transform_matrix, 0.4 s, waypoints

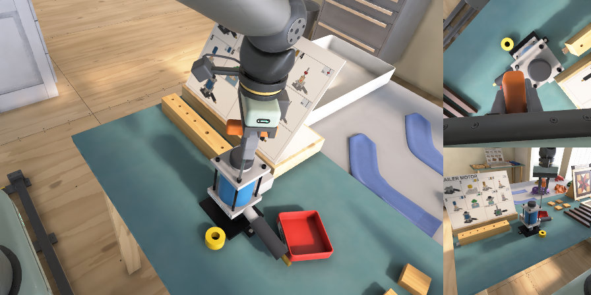R 503 -91 1093, 0 -1 -100, 59 81 0, 19. Camera 200 -342 1474, 49 51 -71, 78 -62 9
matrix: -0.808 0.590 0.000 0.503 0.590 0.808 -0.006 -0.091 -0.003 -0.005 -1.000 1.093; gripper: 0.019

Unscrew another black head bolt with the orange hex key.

matrix: -0.860 0.511 -0.001 0.503 0.511 0.860 -0.003 -0.091 -0.001 -0.003 -1.000 1.099; gripper: 0.000
